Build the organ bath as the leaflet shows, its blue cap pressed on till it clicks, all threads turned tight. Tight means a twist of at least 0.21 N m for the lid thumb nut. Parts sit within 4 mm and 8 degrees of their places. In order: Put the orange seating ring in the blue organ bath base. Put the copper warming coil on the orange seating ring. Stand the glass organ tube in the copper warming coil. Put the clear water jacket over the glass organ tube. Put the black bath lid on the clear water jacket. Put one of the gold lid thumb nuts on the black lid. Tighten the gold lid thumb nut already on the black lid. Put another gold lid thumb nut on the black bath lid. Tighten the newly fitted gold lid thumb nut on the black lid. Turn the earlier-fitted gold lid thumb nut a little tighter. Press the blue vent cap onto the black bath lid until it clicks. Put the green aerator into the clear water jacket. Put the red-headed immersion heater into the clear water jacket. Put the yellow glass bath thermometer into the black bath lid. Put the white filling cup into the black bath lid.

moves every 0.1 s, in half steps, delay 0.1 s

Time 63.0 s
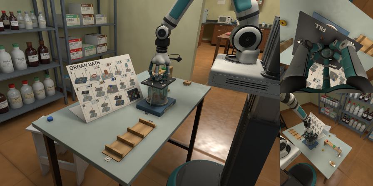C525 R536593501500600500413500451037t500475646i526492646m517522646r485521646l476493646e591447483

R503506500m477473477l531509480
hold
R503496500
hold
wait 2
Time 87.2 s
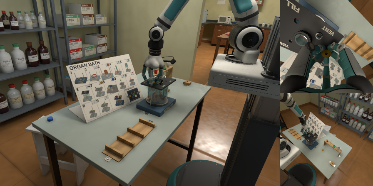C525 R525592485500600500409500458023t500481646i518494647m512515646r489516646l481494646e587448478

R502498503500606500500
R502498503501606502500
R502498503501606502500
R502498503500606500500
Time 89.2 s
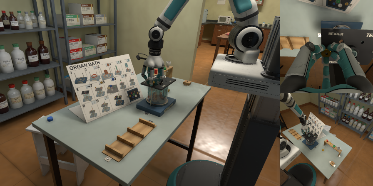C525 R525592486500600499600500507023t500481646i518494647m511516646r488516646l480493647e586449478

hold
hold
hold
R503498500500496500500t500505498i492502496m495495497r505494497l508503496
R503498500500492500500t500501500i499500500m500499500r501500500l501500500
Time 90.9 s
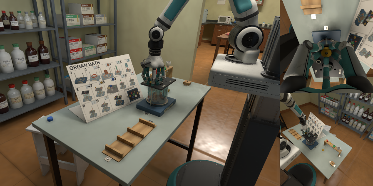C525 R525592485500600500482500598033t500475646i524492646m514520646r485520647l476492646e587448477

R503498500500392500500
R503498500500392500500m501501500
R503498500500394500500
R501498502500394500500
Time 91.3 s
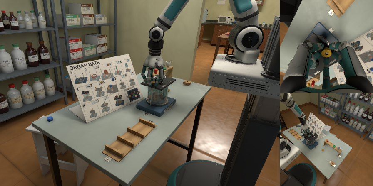C525 R525592485500600501417500556035t500474647i524493646m515520646r485521647l476492646e587448477

R501498502500392500500
R504498502500392500500
R504498502500392500500
R503498500500392500500
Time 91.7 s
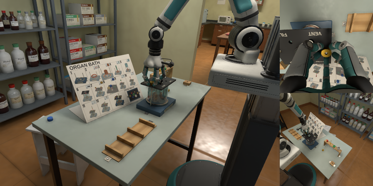C525 R525592485500600500402500480035t500474647i524493646m515521646r485521647l476492646e587448477

R503498500500392500500
R503498500500392500500
R503498500500392500500
R503498500500392500500
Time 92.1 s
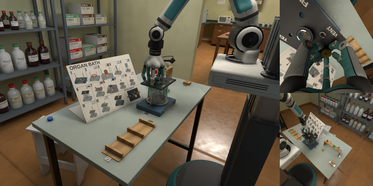C525 R525592485500600500446500416035t500474647i524493646m515521646r485521647l476492646e587448478

R503498500500394500500
R501498502500394500500
R501498502500392500500
R503500500500392500500
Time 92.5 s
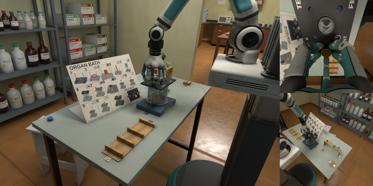C525 R525592485500600500522500402035t500474647i524493646m515521646r485521647l476492646e587448478

R503500500500392500500
R503498500500392500500
R504498502500410500500t500504500i497501500m499498500r502497500l502501500
R504498502498448501500t500507500i494502500m496495500r504495500l506502500
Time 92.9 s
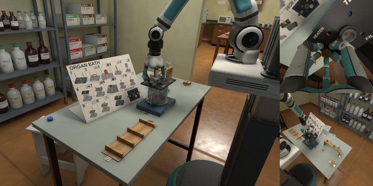C525 R525592485500600500585500447035t500474647i524493646m515521646r485521647l476492646e586449478

R503498500498480501500t500510500i491503500m494492500r506492500l509503500
R503498500500490500500t500506500i495501500m494492500r503496500l509503500
R503498500500512500500t500500499i499500500m497496500r500500499l500499500
R503500500500556500500t500506497i494501497m497496497r505493496l505501497
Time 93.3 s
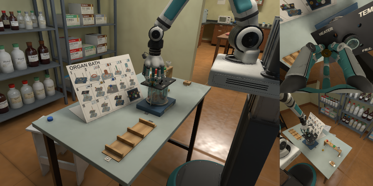C525 R525592485500600500592500461025t500480648i520494648m512516648r487518648l481494648e587448478

R503500500500592500500t500510494i488504493m493491493r508488493l511503493
R503500500500606500500t500514493i483506490m491488490r511484490l517505490
R503498500500606500500i484506491r510485491l516504491
R503498500500606500500m491489492
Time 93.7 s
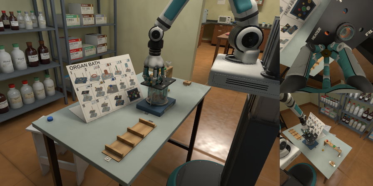C525 R525593485500600500549500413023t500481647i518493646m512515646r488517647l481495646e587449478

R503498500500606500500i485507492r509485491l515503492
R503498500500606500500
R503498500500606500500
R501498502500606500500
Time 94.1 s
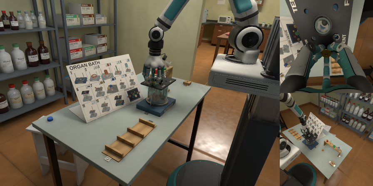C525 R525593485500600500465500406023t500481647i518493647m512515646r488517647l481495646e587448478

R501498502500606500500
R501498502500604500500
R501498502500604500500
R501498502500606500500
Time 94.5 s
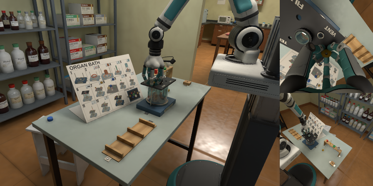C525 R525593485500600500414500449023t500481647i518493647m512515646r488517647l481495646e586449478

R504498502500606500500i486508491m490489492r508485491l515502492
R504498502500606500500
R502498503500606500500
R502498503500606500500
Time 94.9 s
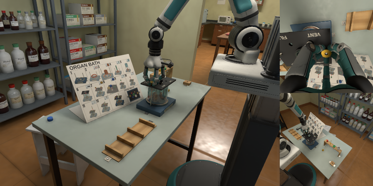C525 R525593485500600500403500525023t500481647i518494646m511516646r488517647l481494646e586449477

R504498502500606500500
R504498502500606500500
R504498502500606500500
R504498502501606502500
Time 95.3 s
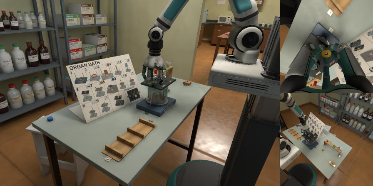C525 R525593485501600500448500586023t500481647i518494646m511516646r488517647l481494646e586449478

R504498502501606502500
R504498502500606500500
R504498502500606500500
R504498502500606500500
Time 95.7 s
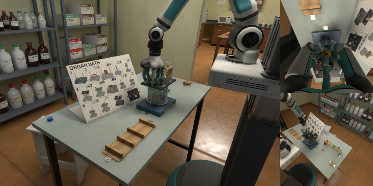C525 R525593485500600500524500597023t500481647i518494646m511516646r488516647l481494646e586449478

R504498502500606500500
R504498502500606500500
R504498502500604500500
R503498500501604502500
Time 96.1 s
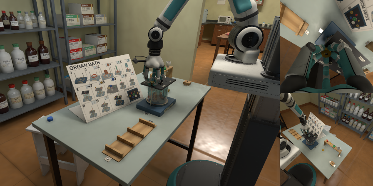C525 R525593485501600500585500552023t500481647i518494646m511516646r487516647l481494646e586449478

R504498499501582502500
R503498500500542500500t500512494i486507492m492488492r510485491
hold
hold
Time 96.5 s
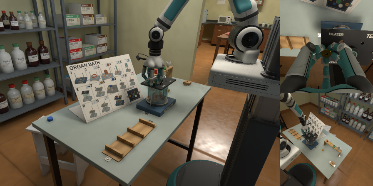C525 R525593486500600500600500508023t500481647i518494646m511516646r487517647l481494646e586449478

R503498500500496500500t500509495i489505494m494491494r507489493l512503494
R503498500500492500500t500503498i496502498m498497498r503496498l504501498
R503498500500490500500t500499500i501500500m500501500r499500500l499500500
R503498500500484500500
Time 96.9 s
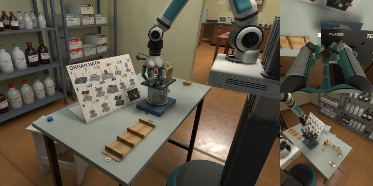C525 R525593486500600500599500512025t500480647i519494647m511517646r487517647l480494647e586449478

R503498500500450500500t500499500i501500500m501500500r500501500l499500500
R503498500500414500500m501500500r500501500
R503498500500396500500t500498500i503499500m502502500r499503500l497499500
R503498500498392501500t500495499i504498499m504503499l495499499
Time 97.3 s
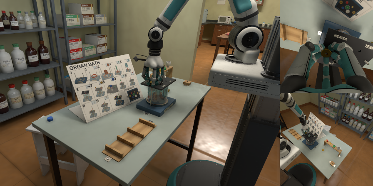C525 R525593485501600500585499553028t500478647i520494647m512518647r486518647l479493647e586449478

R503498500498392501500t500496500i504498500
R504498502500392500500m502502500r499501499l498499500
R504498502500392500500
R503498500500392500500m500500501l501500501
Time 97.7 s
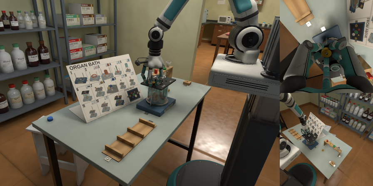C525 R525593485501600500521500598035t500474647i524492646m515521646r485520647l475492646e586449478

R503498500498392501500
R503498500498392501500
R501498502500392500500
R501498502500392500500
